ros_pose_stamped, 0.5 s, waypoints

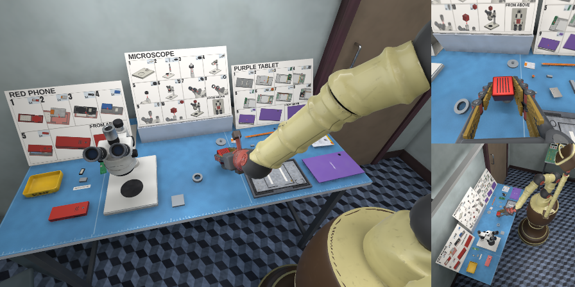R 547 254 75, 77 1 -64, 1 -100 0, 47. Base. Camera 10 492 695, 68 -25 -69, -34 -94 1
pose: {position: {x: 0.5465, y: 0.2540, z: 0.0746}, orientation: {x: -0.906, y: -0.006, z: -0.423, w: 0.001}}
gripper: {position: 0.0471}
base: {forward: 0.0000, left: 0.0000, turn_left: 0.000}

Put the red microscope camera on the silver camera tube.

pose: {position: {x: 0.5541, y: 0.4061, z: 0.2105}, orientation: {x: -0.906, y: 0.023, z: -0.423, w: -0.010}}
gripper: {position: 0.0377}
base: {forward: 0.0000, left: -0.0001, turn_left: 0.000}
